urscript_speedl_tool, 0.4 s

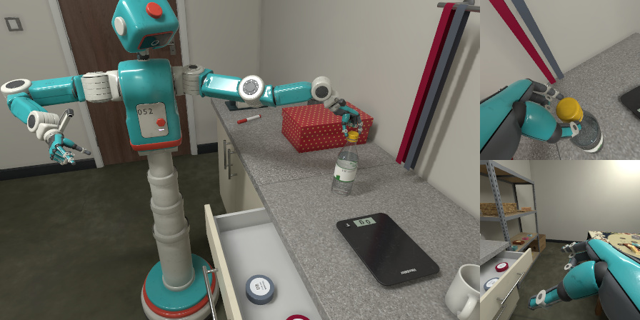R -396 395 651, 84 54 -12, 0 -23 -97, 47, tips 10 -8 81, 10 69 82, 4 28 49, -6 26 44, -14 26 40. L 336 412 818, 16 88 -44, -94 1 -33, 23, tips 10 -9 82, 9 -53 83, 4 -30 41, -6 -28 37, -14 -28 34. Camera 773, 0 53 85, 100 0 0

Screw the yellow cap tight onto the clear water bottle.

speedl(in_tool([0.000, 0.000, 0.000, 0.00, 0.00, 0.00]), a=5) # right
rq_move(66) # right
set_thumb([0.000, 0.000, 0.000]) # right
set_index([0.000, 0.000, 0.000]) # right
set_middle([0.000, 0.000, 0.000]) # right
set_ring([0.000, 0.000, 0.000]) # right
set_little([0.000, 0.000, 0.000]) # right
speedl(in_tool([-0.010, -0.001, -0.008, 0.00, 0.00, 0.00]), a=5) # left
rq_move(110) # left
set_thumb([0.000, 0.008, 0.000]) # left
set_index([0.002, -0.008, 0.000]) # left
set_middle([0.000, 0.001, 0.015]) # left
set_ring([0.000, 0.001, 0.012]) # left
set_little([0.001, 0.004, 0.007]) # left
